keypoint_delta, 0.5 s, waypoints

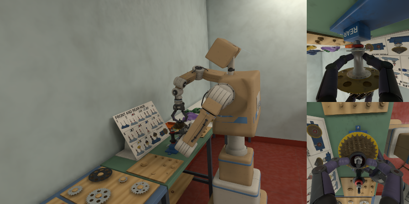R 151 459 1362, -1 100 0, 80 1 -60, 36, tips 0 -27 130, 0 26 130. L 153 539 1355, -24 42 87, -96 0 -27, 18, tips 0 18 145, 0 -17 145. Base. Camera 1426, -2 20 98, 99 11 0

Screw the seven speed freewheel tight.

R500500500492501507508501493t500494501i500505500 L501500501467500490526500509t500519500i500480501
